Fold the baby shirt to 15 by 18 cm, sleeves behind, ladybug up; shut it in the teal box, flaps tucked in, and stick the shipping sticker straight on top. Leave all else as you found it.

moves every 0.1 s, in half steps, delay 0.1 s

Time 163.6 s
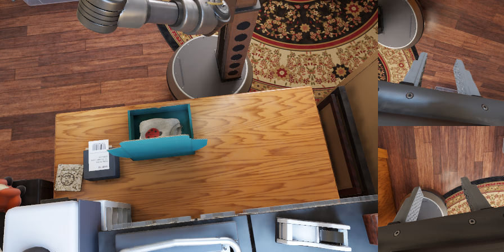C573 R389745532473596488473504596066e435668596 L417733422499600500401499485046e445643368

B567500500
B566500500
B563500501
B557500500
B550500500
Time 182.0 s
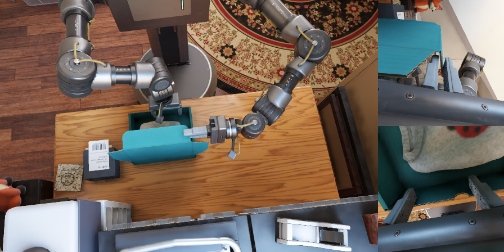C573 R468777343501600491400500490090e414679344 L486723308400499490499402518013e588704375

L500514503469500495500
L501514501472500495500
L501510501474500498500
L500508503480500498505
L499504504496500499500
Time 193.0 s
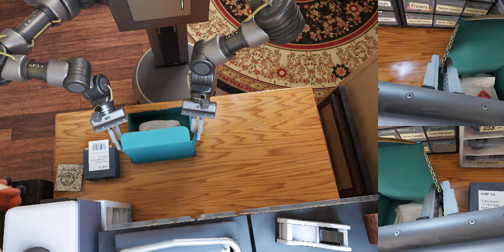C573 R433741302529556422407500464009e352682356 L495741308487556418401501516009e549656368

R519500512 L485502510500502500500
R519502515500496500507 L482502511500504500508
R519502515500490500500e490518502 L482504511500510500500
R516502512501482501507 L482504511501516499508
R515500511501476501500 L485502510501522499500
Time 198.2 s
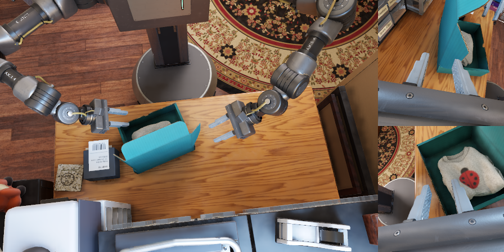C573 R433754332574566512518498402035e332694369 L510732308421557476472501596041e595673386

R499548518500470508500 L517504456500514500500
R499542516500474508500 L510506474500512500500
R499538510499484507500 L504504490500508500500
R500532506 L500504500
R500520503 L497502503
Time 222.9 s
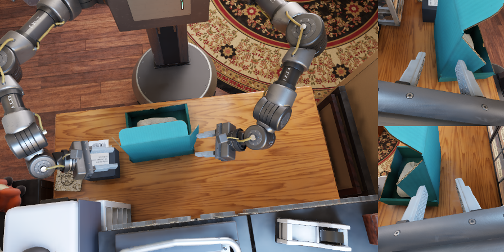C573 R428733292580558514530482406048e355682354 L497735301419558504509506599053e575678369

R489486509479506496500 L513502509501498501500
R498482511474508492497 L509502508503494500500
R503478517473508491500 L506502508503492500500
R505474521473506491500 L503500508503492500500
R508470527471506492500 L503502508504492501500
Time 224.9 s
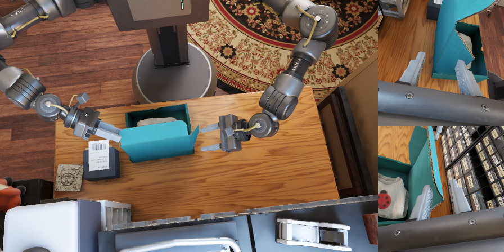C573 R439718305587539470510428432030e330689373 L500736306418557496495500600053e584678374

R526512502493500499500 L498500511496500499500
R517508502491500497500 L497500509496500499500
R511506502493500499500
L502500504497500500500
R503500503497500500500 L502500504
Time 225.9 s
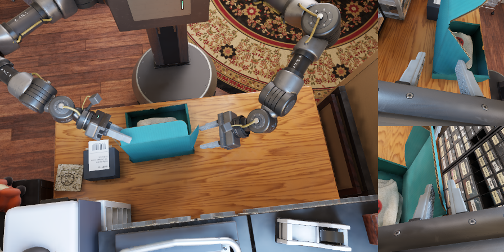C573 R445721305587536468509423437023e333691369 L500736307419558494495504600053e585677376

R502500504500500500497
hold
R501500501500500500497
hold
R502500504500500500497
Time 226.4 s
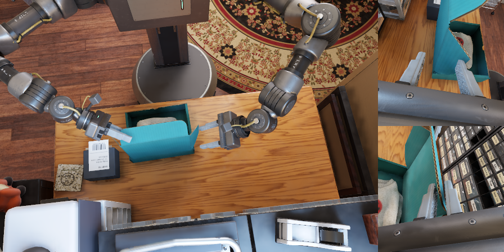C573 R445721305587536468509423437014e333691369 L500736307419558494495504600053e585677376

hold
R500500503500500500497
hold
R500502503500500500497
hold
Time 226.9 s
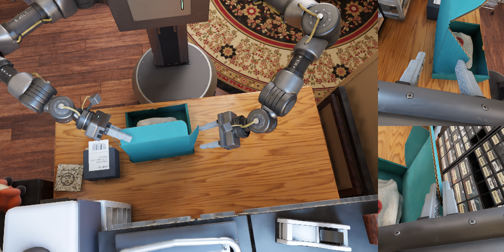C573 R445721304587536468509423437007e333691369 L500736307419558494495504600053e585677376

R502500504
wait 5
R503498503
hold
hold
hold
hold
L493500507497500500500
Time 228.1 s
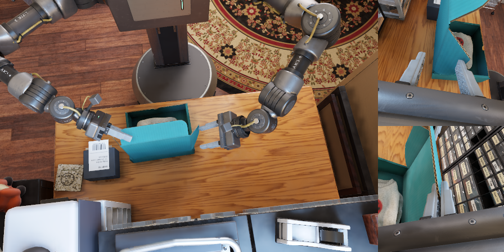C573 R445721304587536468509423437002e333691369 L500736307419558494495504600053e585677376

L489500512493500499500e484502488
L484500515e483502486
L481500515497504500500e477506481
L478502512500508500500
L476502508500508500500
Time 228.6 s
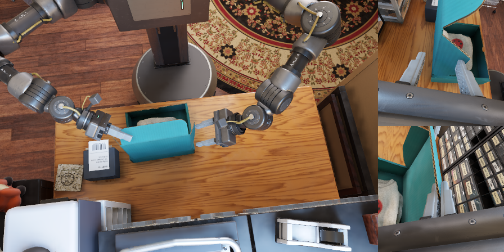C573 R445721305588536468509423437002e333691369 L496736309419558493497508600052e584676376

L476502508500506500500
L478502506500506500497
L480500506500506500500
L482500505500504500500
L482502502500502500497
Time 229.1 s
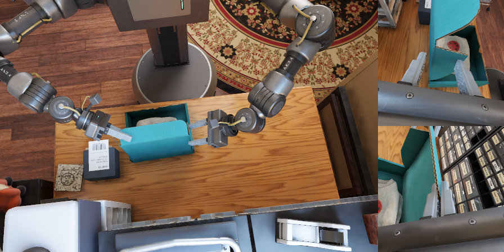C573 R445721304587537468509423437002e333691369 L490736310419558498503508600050e580676373

L483502501
L485502502500500500497
L485502502
L484500499500498500497
R503500506499500499500 L487500496
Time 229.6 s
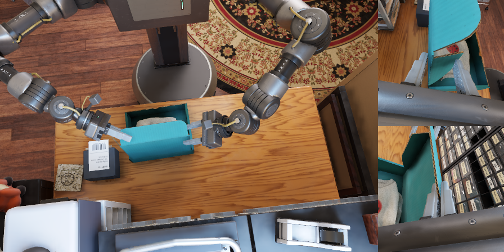C573 R445721304587537468509423437002e333691369 L486736310419558499504507600041e577676371

L489500498499500501497
L489500498
L491500497500498500497
L491500497500498500500
L494500497500500500497
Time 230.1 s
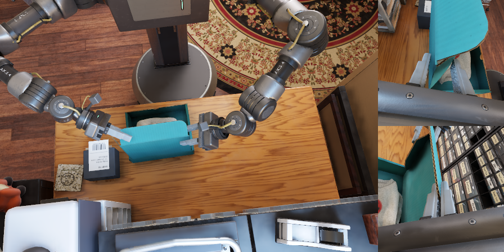C573 R445721304587536467509423437002e333691369 L484736308419558499504507600035e575676369

L496500499
L497500500500498500497
R504502504
L500500503499500501497
L500500503499500501500
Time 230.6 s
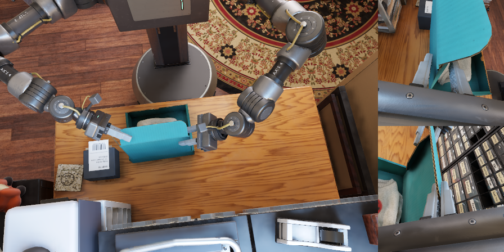C573 R445721305587536467508423437002e333691369 L483736308419558499504507600027e574676369

L500502503500500500497
hold
L499500504500500500497
hold
L500500506
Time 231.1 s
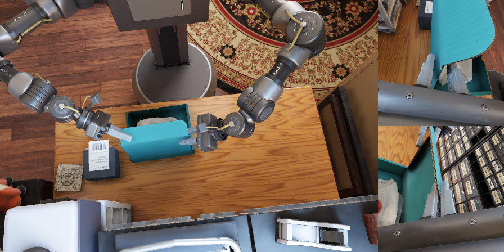C573 R445721305587536468509423437002e333691369 L483736308419558499504507600022e574676369

hold
hold
L499500504499494501500
L500500506499488501500
L500500506499484501500
L502500504499484501500
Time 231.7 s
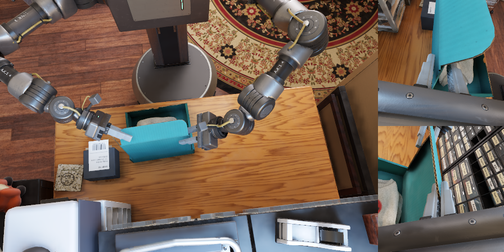C573 R445721305588536468509423437002e333691369 L483736308419558494498508600022e575676369

L502500504501484501500
R500500503500502500522 L500500503501486501500
L500500503499490501500
hold
hold
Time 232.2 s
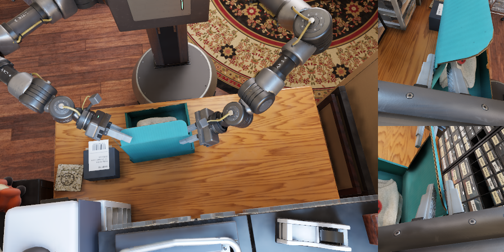C573 R445721305588536468509423437024e333691369 L483736308419557485487508599022e579677371

hold
R495496506
R483492512500500500504
R469484518
R457480523500500500506
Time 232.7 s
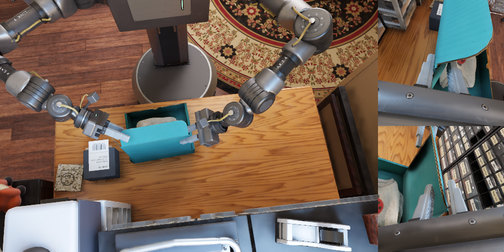C573 R443720306587536467508423437028e332691370 L483736308419557485487508599022e579677371

R454480523
R455486516500500500503e485492519
R462498506511498502500
R467510494526496508504
R470524483536496509500
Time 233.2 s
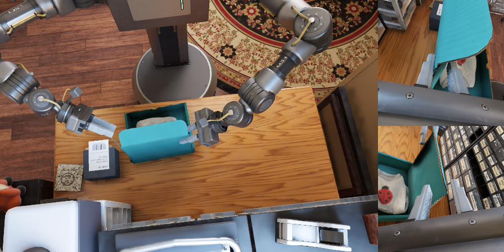C573 R431716309587539470510426433037e325689379 L483736308419557484487508599022e579677371

R472532474536496509503
R472538471536496509500
R476540470536496509504
R484540474537496507500
R489536479537496507500
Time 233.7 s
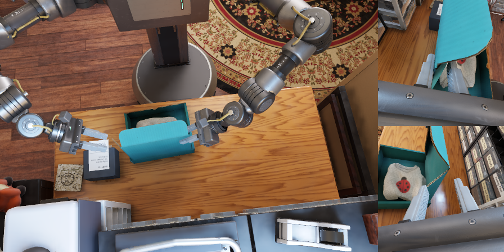C573 R424725301585552489517453413044e331686372 L483736308419557484487508599022e579677371

R497530486534496507500
R501524493527498506500
R506524497526500505500
R507522498526500505504
R508522500527498506500
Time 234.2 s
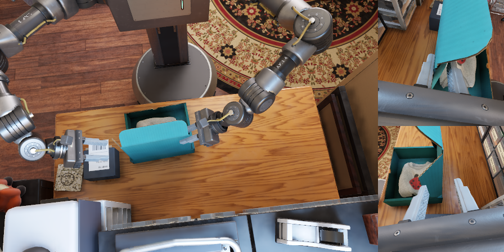C573 R423732297582557506521480404044e342685362 L483736308419557484487508599022e579677371

R511520502526498505500
R512512505517498502500
R506506505507500501500
hold
hold
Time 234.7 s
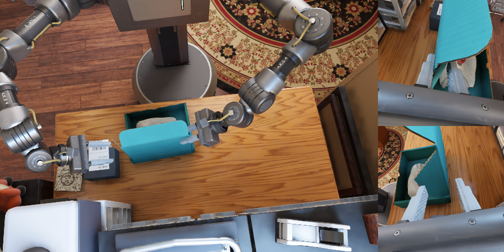C573 R425735297580557516522496403048e350684357 L483736308419557484487508599022e579677371

hold
hold
R510502504503496500500
R519502504503494500500
R520500508497494500500
R516500515494494500500
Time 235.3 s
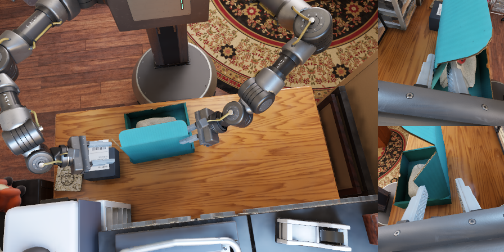C573 R427735297580557518525497403048e352684355 L483736308419557484487508599022e579677371

R513500518494496500500
R513500518497496500500
R516502518
R519502518500498500500
R519502515500496500500
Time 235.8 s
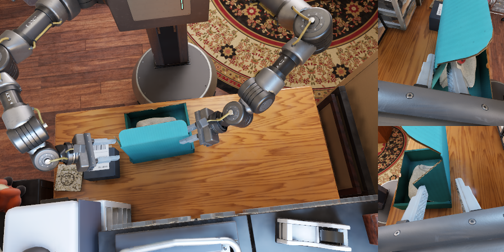C573 R431735299579558519528493404048e352684355 L483736308419557484487508599022e579677372

R519500512500492500500
R519500509500492500500
R519502509500494500500
R517502508500496500500
R514502508500496500500
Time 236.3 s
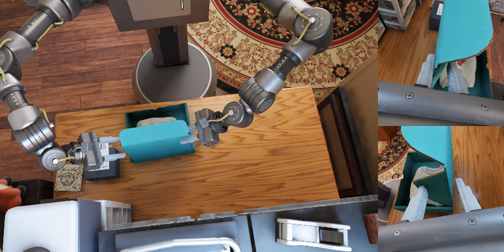C573 R435735301578558524534493406048e355683354 L483736308419557485487508599022e579677372

R512500505
R509500505
R506502505
hold
R503502506
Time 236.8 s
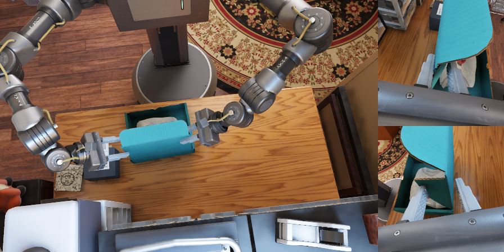C573 R437735301577558525536493407048e357683353 L483736308419557484487508599022e579677372

hold
R503502506500500500497
R502502507
R500504508
R500504508500500500497
R502504510
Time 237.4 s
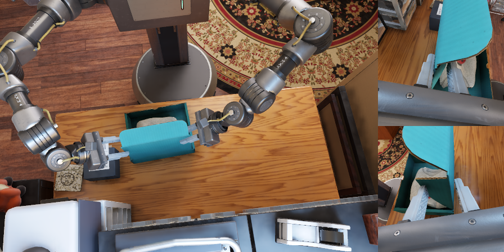C573 R437736302577558525536493407043e357683353 L483736308419557484487508599022e579677372

R502504510 L497502506
R500504511499500499500 L497502509497500500500
R500504514496500499500 L498504514493500499500
R499504518493500499500 L498504517489500498500
R498506523489500498500 L496506521484500496500
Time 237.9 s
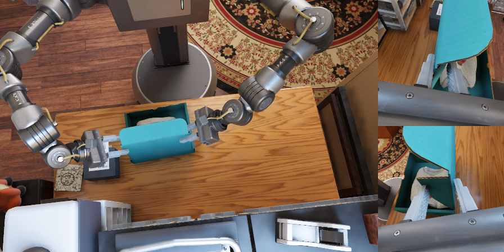C573 R437736304577559525536491407043e355683354 L483736309420557482487512598022e580676372

R498506526486500498500 L497508524483500498500
R497508530483502498500 L495510528479500496500
R498510531483502498500 L495510531476500497500
R497512533481500496500 L496512534474500495500
R497514533481500496500 L496512534474500495500
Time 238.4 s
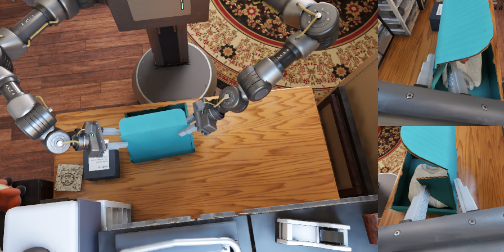C573 R436738310579560516536477409043e346686359 L482738316421555472487530595022e583676375

R497514533481500496500 L495514531474500495500e500510497
R497516533481500496497 L495516531474500498500
R497518533481500496500 L495518531476500497500
R497520533481500496500 L495520531479500496500
R497520530480500498500 L495520531484500496500
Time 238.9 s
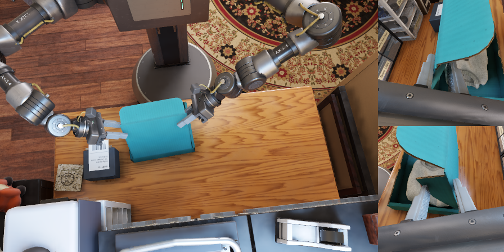C573 R434742318581559506535461415040e336690366 L481741323423550460489551585022e586678376

R497520527481500496500 L497520530487502496500
R499514518489500498500 L498514520
hold
hold
hold
R500510511493500499500 L499512513494502497503
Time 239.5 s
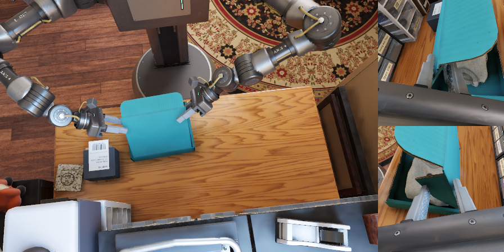C573 R434745322582558499534451420040e331693371 L480744328424549457491557581022e588681376

R499520521484500499500 L498522523487504493500
R498526526480500498500 L497526527484506493500
R498524523481502496500 L495524526484506493500
R498526523481502496500 L497526524486504495500
R498526520481500496500 L498526523486504495500
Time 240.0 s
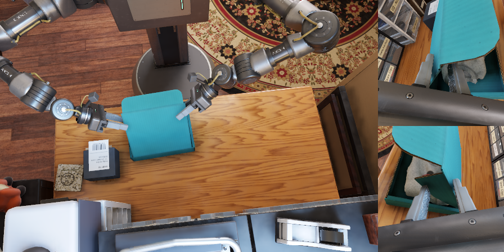C573 R433750326582556492533441426040e327696375 L480749332425548455496566575026e588686376

R499526518483500498500 L498528520487504493500e493528490
R499524516484500496500 L498526517487504493503e493524490
R500522514486500498500 L498526517488504495500
R500520511487500499500 L498524514490502496500
R502518510489500498500 L499522513491502497500
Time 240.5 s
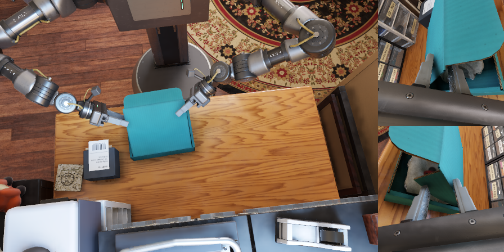C573 R432756330584552484531430436040e323701380 L479754337426546451503575566026e589693375

R502518510490500496500 L499520510493502496500
R500514508491500497500 L499516507494502497500
R500510506494500500500 L499512507496502499500
R502508504497500500500 L499510504
L499508504499500499500
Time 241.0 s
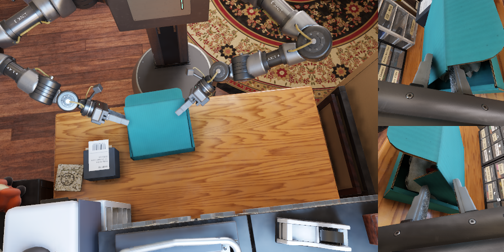C573 R432760332585549480530424443040e322704381 L479758339426544449506579561029e589699375

R502502504499500499500
hold
R501502501
hold
hold
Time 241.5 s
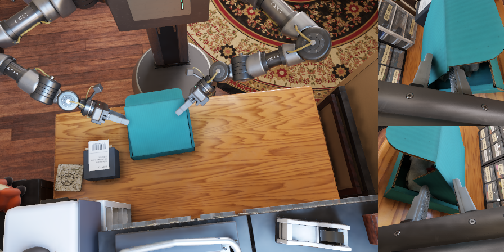C573 R432760332585549479530423443040e322705382 L479759339426545449506579560029e589700375

R502500504502500504500 L499504504503506497504
R503502506502500507500 L497506506504510496509
R506502505505496510500 L499508507507510493500
R506502505506492511500 L502508507507510490513
R506498503506490511500 L507506507507510490500
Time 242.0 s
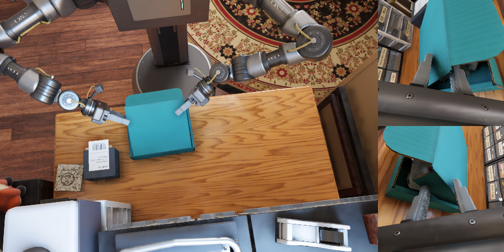C573 R432761332583553481534426442040e323704380 L479760339425548454512578562029e588697374

R506500503506490511500 L513506507507510490500
R506498503505492510500 L519504506508508488500
R504500504505494510500 L521502506508508488500
R500500503503494508500 L521502506507510490500e504484507
R497500503504494507500e522484474 L521502506507510490497e509492508
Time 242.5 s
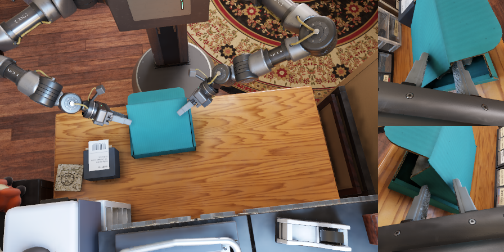C573 R433760332579561490545432442040e327699375 L482760341427558463524572565043e588688375

R496500502504494507500 L520502505505508491500e506496505
R494500500503496506500 L517500505504506493500e503496503
L513502504504504496496e501502501
R496500502 L507502504501500499509
L503502503
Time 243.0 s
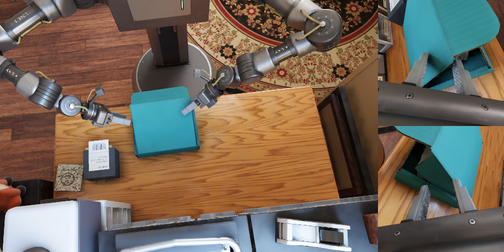C573 R432760332576565495551436442040e328696374 L487760341429564471533567566039e590685378

L501502501500500500500
hold
L500502503
R500502503
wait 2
R497482503504504501503
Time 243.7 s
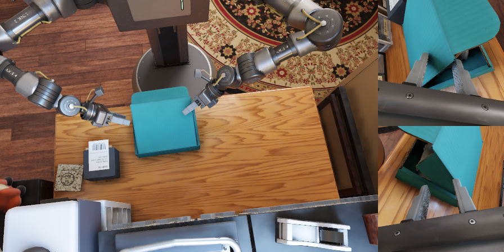C573 R431760332576565495551436442040e328696374 L487760341429564471533567566042e591686378

R493462504509508503504
R493454507510508504500
R495460512510508504500
R496468513510510504500
R499474516510510504504
